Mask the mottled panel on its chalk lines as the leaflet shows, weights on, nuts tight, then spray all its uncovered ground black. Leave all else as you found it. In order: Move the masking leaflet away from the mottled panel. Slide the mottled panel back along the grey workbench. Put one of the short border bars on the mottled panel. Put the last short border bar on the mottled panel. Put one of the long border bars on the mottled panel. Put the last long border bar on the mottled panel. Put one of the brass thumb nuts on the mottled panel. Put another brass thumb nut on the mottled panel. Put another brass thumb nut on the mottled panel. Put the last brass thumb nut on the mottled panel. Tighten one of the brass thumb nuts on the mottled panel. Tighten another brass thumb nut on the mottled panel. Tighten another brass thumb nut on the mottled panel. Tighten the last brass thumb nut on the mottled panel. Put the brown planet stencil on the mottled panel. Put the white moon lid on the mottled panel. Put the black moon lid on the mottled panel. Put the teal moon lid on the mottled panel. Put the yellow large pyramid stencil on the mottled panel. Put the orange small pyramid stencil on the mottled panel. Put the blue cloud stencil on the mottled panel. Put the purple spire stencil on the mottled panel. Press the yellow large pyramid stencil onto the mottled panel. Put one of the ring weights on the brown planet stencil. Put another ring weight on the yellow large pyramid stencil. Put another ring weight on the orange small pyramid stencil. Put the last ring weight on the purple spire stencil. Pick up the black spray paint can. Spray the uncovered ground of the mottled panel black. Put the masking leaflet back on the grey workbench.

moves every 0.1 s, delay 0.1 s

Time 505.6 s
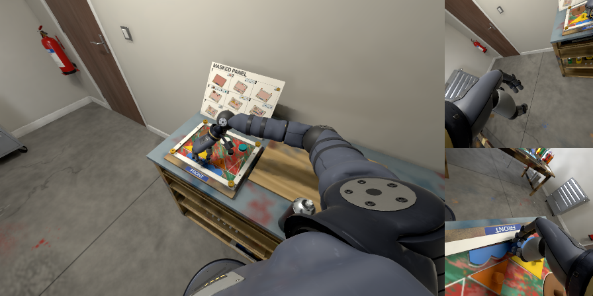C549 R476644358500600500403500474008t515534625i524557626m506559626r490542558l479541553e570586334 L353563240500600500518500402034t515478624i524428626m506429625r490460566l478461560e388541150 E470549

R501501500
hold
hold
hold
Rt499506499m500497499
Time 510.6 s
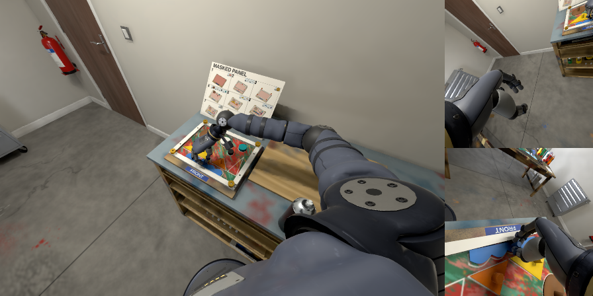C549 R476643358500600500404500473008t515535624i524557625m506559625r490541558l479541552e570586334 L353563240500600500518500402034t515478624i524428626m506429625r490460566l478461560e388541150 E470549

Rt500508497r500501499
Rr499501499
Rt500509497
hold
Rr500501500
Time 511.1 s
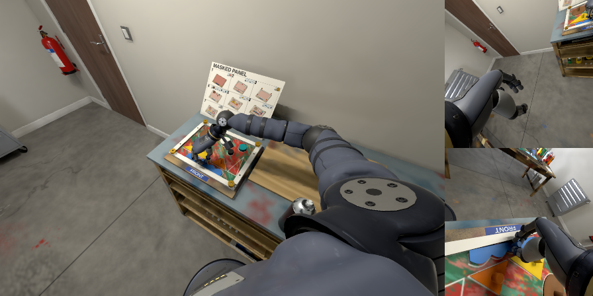C549 R476643358500600500404500473008t515535624i524557625m506559625r490542556l478542551e570586334 L353563240500600500518500402034t515478624i524428626m506429625r490460566l478461560e388541150 E470549

Ri499496499m500494498
hold
hold
hold
hold
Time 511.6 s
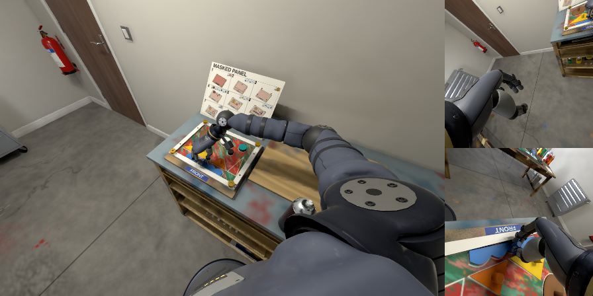C549 R476643358500600500404500473008t515535624i523557625m507559625r490543556l478542551e570586334 L353563240500600500518500402034t515478624i524428626m506429625r490460566l478461560e388541150 E470549

hold
hold
hold
R501499500500498500500
R502500501500496500500
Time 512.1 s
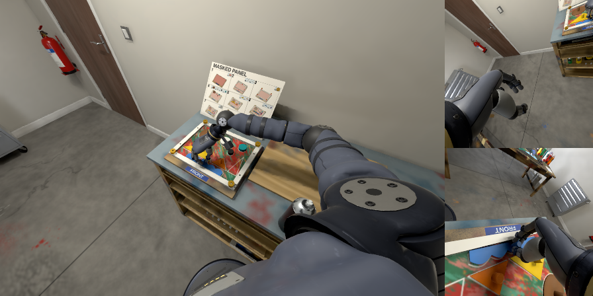C549 R476643358500600500404500473008t515535624i523557625m507559625r490543556l478542551e570586334 L353563240500600500518500402034t515478624i524428626m506429625r490460566l478461560e388541150 E470549

R502501502500496500500
R501503501
R501502500500499500500
hold
hold
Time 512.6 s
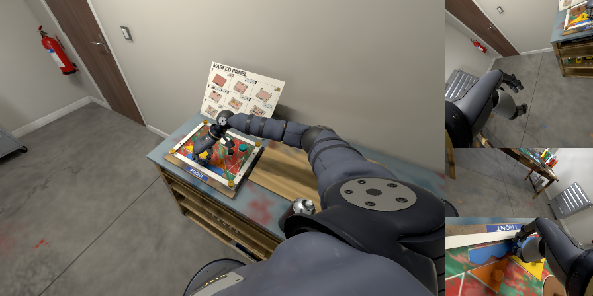C549 R477644358500600500405500469008t515535624i523557625m507559625r490543556l478542551e569586334 L353563240500600500518500402034t515478624i524428626m506429625r490460566l478461560e388541150 E470549

R500501500
hold
Rt500508498i500497499
Rt500504499i500499500m500498499
Rt500499500i500501500m500501500
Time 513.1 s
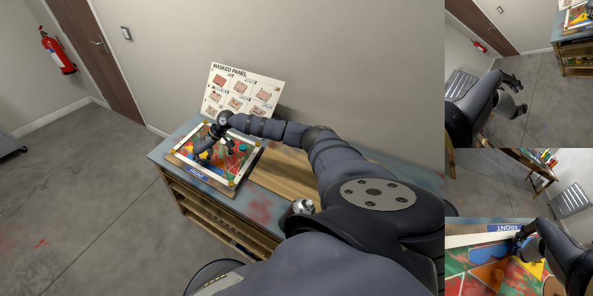C549 R477644358500600500405500469008t515535624i524557625m507559625r490543556l478542551e569586334 L353563240500600500518500402034t515478624i524428626m506429625r490460566l478461560e388541150 E470549

Rt500498500i500502500m500502500
Rt500497500i500503500m500503500
Rt500496500i500504500m500504500
Rt500495500i500506500m500505500r500498502l500499501
Ri500506500r500499504l501498505
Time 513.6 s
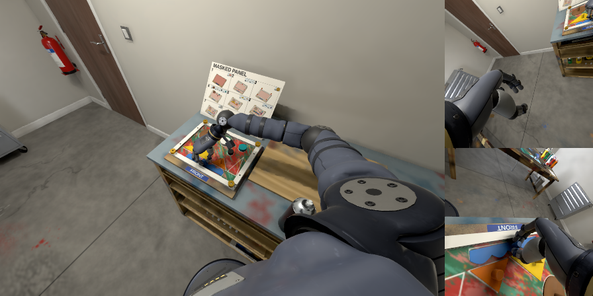C549 R477644358500600500405500469015t515531624i524560625m507563625r490543556l478542551e569586334 L353563240500600500518500402034t515478624i524428626m506429625r490460566l478461560e388541150 E470549

R500499500r500497505l500499503
Rr500499506l500499502
Rl501498503
Rr500501503
Rr500500502
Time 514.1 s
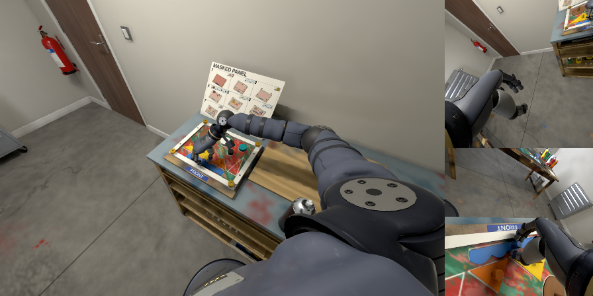C549 R477644358500600500405500468023t515528624i524566625m507566625r490540563l478539556e569586334 L353563240500600500518500402034t515478624i524428626m506429625r490460566l478461560e388541150 E470549

Rr500500502l500500501
Rl500501501
hold
Rl500501501
hold
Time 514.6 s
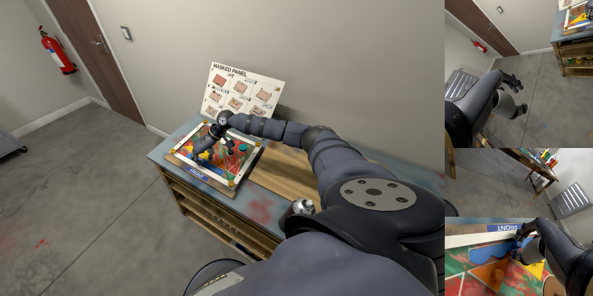C549 R477644358500600500405500469024t515527624i524566625m507566625r490540566l479539559e569586334 L353563240500600500518500402034t515478624i524428626m506429625r490460566l478461560e388541150 E470549

Rl500500501
hold
hold
hold
hold
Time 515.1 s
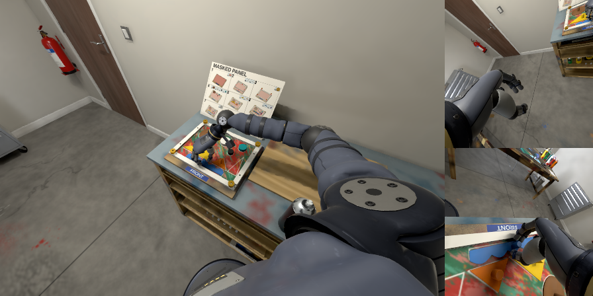C549 R477644358500600500405500469024t515527624i524566625m507566625r490540566l479539560e569586334 L353563240500600500518500402034t515478624i524428626m506429625r490460566l478461560e388541150 E470549

hold
hold
hold
hold
hold
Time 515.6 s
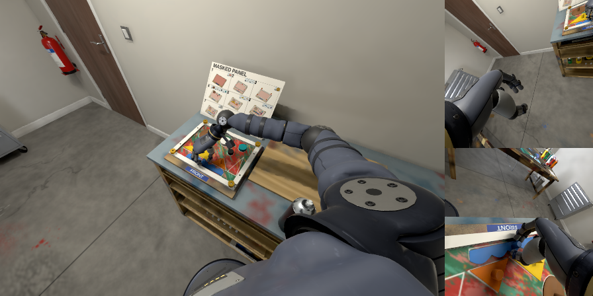C549 R477644358500600500405500469024t515527624i524566625m507566625r490540566l479539560e569586334 L353563240500600500518500402034t515478624i524428626m506429625r490460566l478461560e388541150 E470549

hold
hold
hold
hold
hold
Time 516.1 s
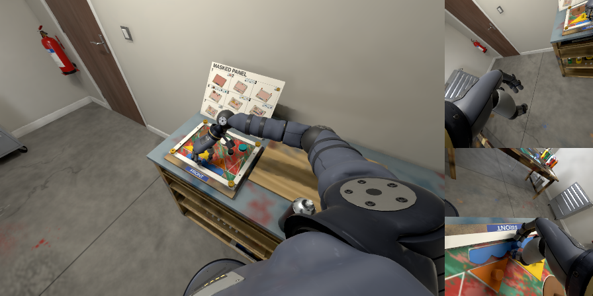C549 R477644358500600500405500469024t515527624i524566625m507566625r490540566l479539560e569586334 L353563240500600500518500402034t515478624i524428626m506429625r490460566l478461560e388541150 E470549

hold
hold
hold
hold
hold
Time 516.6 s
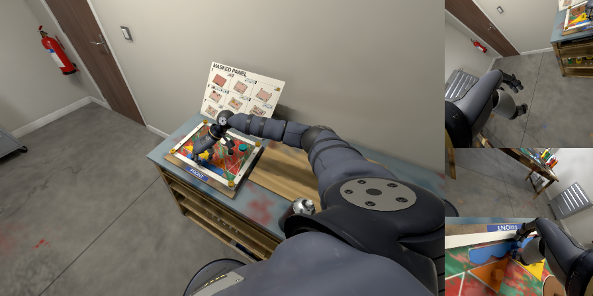C549 R477644358500600500405500469024t515527624i524566625m507566625r490540566l479539560e569586334 L353563240500600500518500402034t515478624i524428626m506429625r490460566l478461560e388541150 E470549

E498500
E482500
E452500
E419500
E394500
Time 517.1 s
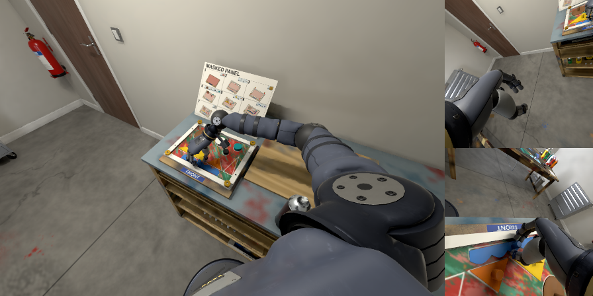C549 R468644356500600500408500462024t515527624i524566625m507566625r490540566l479539560e562586339 L353563230500600500525500403034t515478624i524428626m506429625r490460566l478461560e395541142 E466549

E387500
E399500
E430500
hold
hold
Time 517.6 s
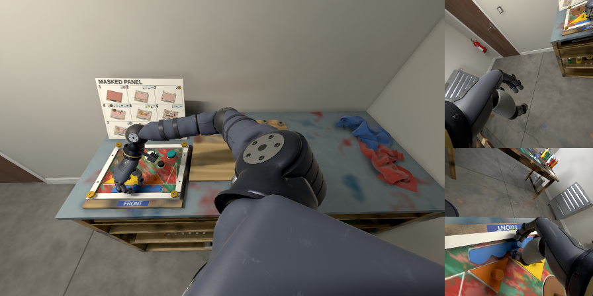C549 R408644323500600500440500420024t515527624i524566625m507566625r490540566l479539560e498586356 L374563156500600500571500430034t515478624i524428626m506429625r490460566l478461560e455541102 E435549

hold
hold
hold
hold
hold
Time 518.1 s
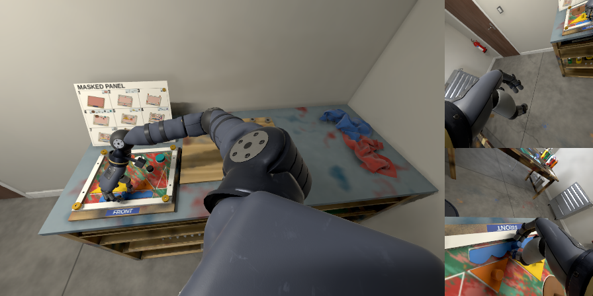C549 R404644319500600500444500417024t515527624i524566625m507566625r490540566l479539560e491586356 L378563149500600500575500433034t515478624i524428626m506429625r490460566l478461560e461541099 E432549

hold
R500488500e499492504
R503475501t500497500i500503500m500503500
R515466506500499500500
R529465512500498500500
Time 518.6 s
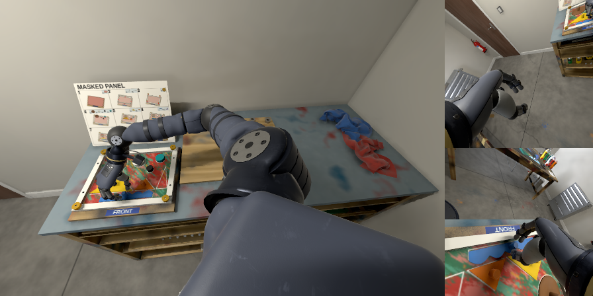C549 R404639319500600500444500417025t515527624i524567625m507567625r490540566l479539560e492583358 L378563149500600500575500433034t515478624i524428626m506429625r490460566l478461560e462541099 E432549

R544475519500497499500
R555487523500496499500
R559495524499496500500
R559499524499496500500
R559501524500495499500
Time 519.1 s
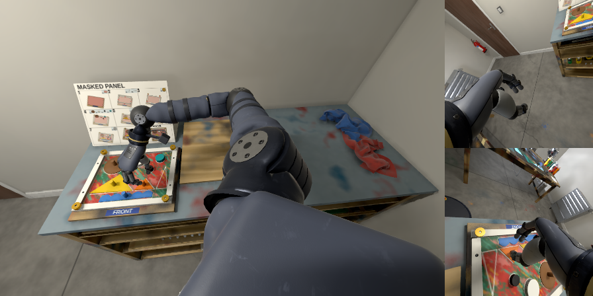C549 R428627329499600500449500414029t515525624i524569625m507569625r490540566l479539560e515572365 L378563149500600500575500433034t515478624i524428626m506429625r490460566l478461560e461541099 E432549

R559501524500495499500
R559501524500496499500
R559500525500496499500
R559500525500496499500
R559501524499496499500
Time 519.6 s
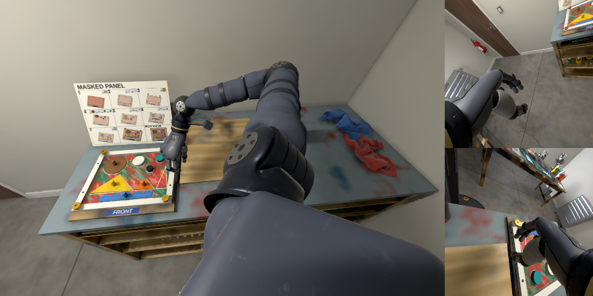C549 R460627342500600500456500410030t515525624i524569625m507569625r490540566l479539560e541551363 L378563149500600500575500433034t515478624i524428626m506429625r490460566l478461560e461541099 E432549

R558501524499496500500e526465484
R558500524500495500500e524471483
R558500525500495499500
R559501525500496499500
R559501524500496499500
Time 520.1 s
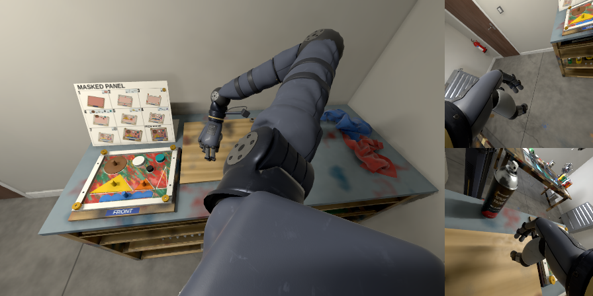C549 R492627356500600500464500407030t515525624i524569625m507569625r490540566l479539560e555533355 L378563149500600500575500433034t515478624i524428626m506429625r490460566l478461560e461541100 E432549

R559500524500495499500
R558500524500495500500
R557501524500496500500
R555505523501496499500
R550509521501496499500e506509499
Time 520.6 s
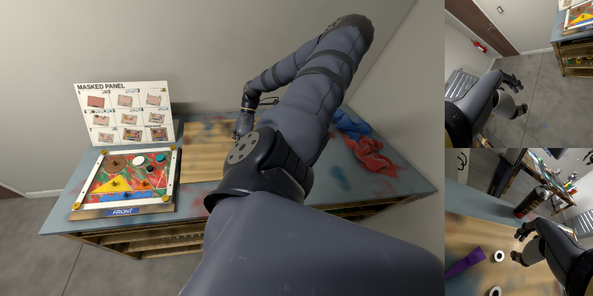C549 R525628369499600500471499404030t515525624i524569625m507569625r490540566l479539560e562526349 L378563149500600500575500433034t515478624i524428626m506429625r490460566l478461560e461541100 E432549

R535514515500497499500e505516502
R520516509e502516504
R508510504
hold
R499500499
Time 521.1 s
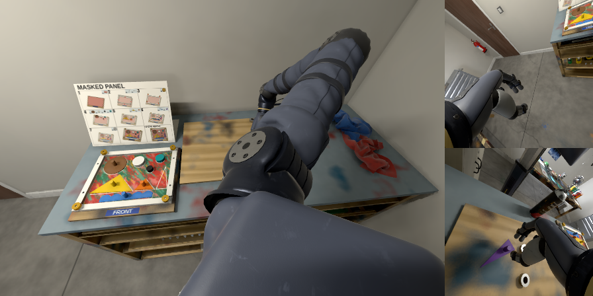C549 R541634376500600500475500403030t515525624i524569625m507569625r490540566l479539560e563532349 L378563149500600500575500433034t515478624i524428626m506429625r490460566l478461560e461541099 E432549

hold
hold
hold
hold
hold
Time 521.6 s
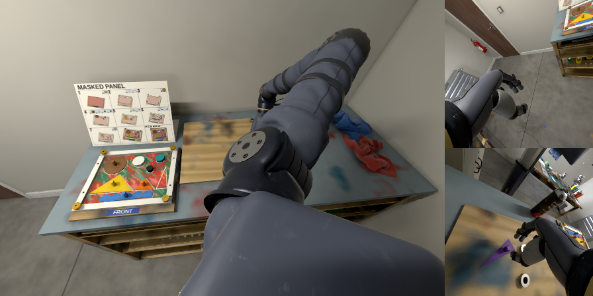C549 R541634376500600500475500403030t515525624i524569625m507569625r490540566l479539560e563532349 L378563149500600500575500433034t515478624i524428626m506429625r490460566l478461560e461541099 E432549

hold
R500509500
R500518500
R500522500
R500521500t500503500i500497500m500497500
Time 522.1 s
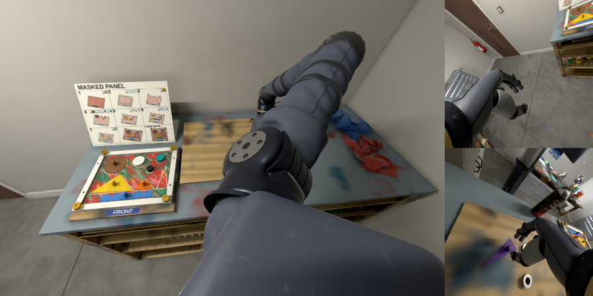C549 R541638376500600500475500403030t515525624i524569625m507569625r490540566l479539560e562534351 L378563149500600500575500433034t515478624i524428626m506429625r490460566l478461560e461541100 E432549

R500517500t501505499i500499500m499498499
R500512499t500502500i500498500m500498500
R500506500t500503500m500499500
R500502500t500506499i499497500m500497500r500500498l500500498
Rt500501500i500499500m500499500r500500499l501500500
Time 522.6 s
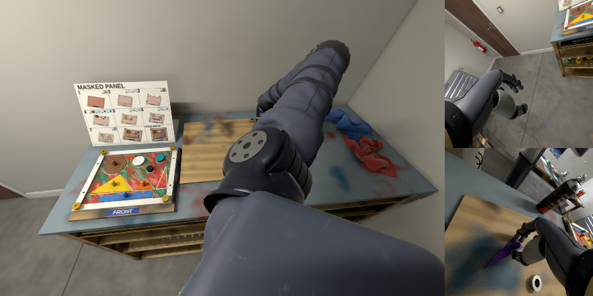C549 R541646376500600500475500403024t515528624i524567625m506567625r490540566l479539560e559539354 L378563149500600500575500433034t515478624i524428626m506429625r490460566l478461560e462541099 E432549

Rt500502500i500497500m500497500r500500501
Rt500501501i500496500m500496500r500500501l500500501
Ri500496500
Rt500503500i500496500m500496500
Rt500505500i500496500m500496500
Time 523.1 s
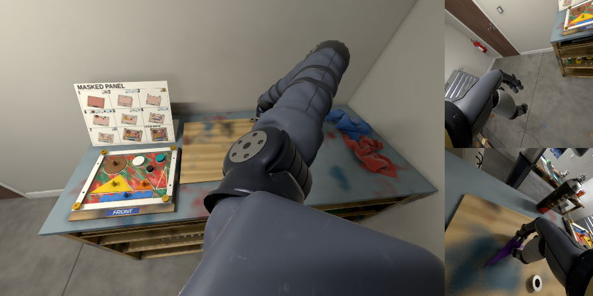C549 R541646376500600500475500403015t515532624i523562625m506562625r490540566l479539560e559539354 L378563149500600500575500433034t515478624i524428626m506429625r490460566l478461560e462541099 E432549

Ri500496500m500496500
Rt500499500i500495500m500495500
Rt500504498i500499499m500499499
Rt501509497i499498498m500498498r500500497l501501498
Rt501513496i499498498m500498498
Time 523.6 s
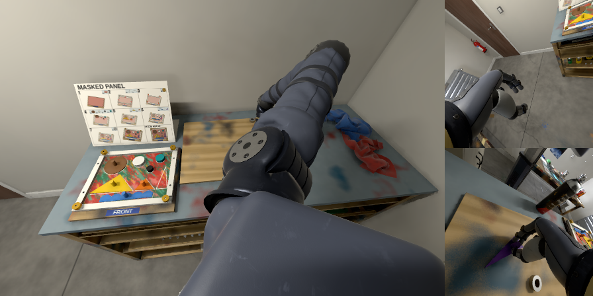C549 R541646376500600500475500403010t515532625i524558626m506558625r490540566l478539560e559539354 L378563149500600500575500433034t515478624i524428626m506429625r490460566l478461560e462541100 E432549

Rt501510497r500500497l501501497
Ri499495499m499496499r500500497
Rt501508498m499496498r500500497l500500498
Rr500500497l500500498
hold
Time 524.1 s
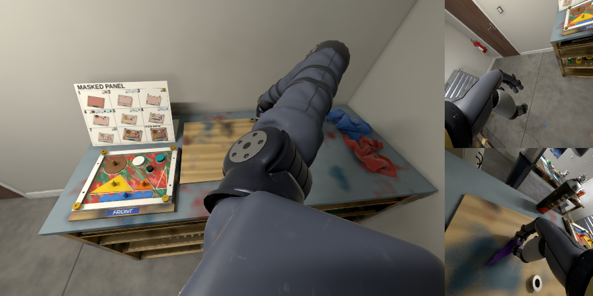C549 R541646376500600500475500403009t515535624i523559625m506559625r490540561l479540556e559539354 L378563149500600500575500433034t515478624i524428626m506429625r490460566l478461560e462541099 E432549

Rr500501497l500501498
hold
hold
Rm500497499r500501498l500501498
hold
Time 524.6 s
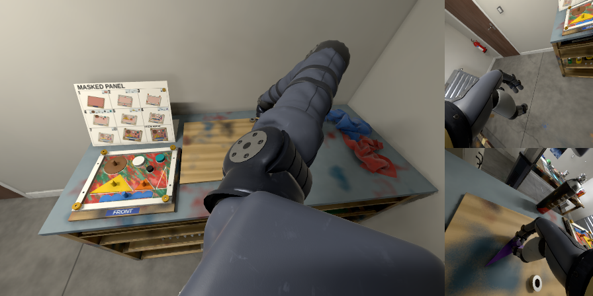C549 R541646376500600500475500403009t515535624i523559625m506558624r490541558l478541553e559539354 L378563149500600500575500433034t515478624i524428626m506429625r490460566l478461560e462541099 E432549

hold
Rt500508498r499501499l500500499
hold
R500492500
R500480500
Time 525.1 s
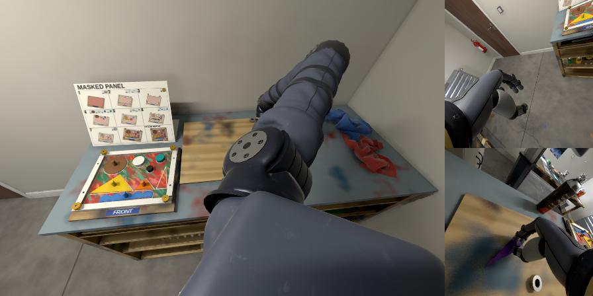C549 R541646376500600500475500403009t515535624i523559625m506559625r490542556l478542551e559539354 L378563149500600500575500433034t515478624i524428626m506429625r490460566l478461560e462541099 E432549

R497467499500499501500
R493456497500498501500
R479460491500495500500
R461472484500491499500
R448485481499488500500
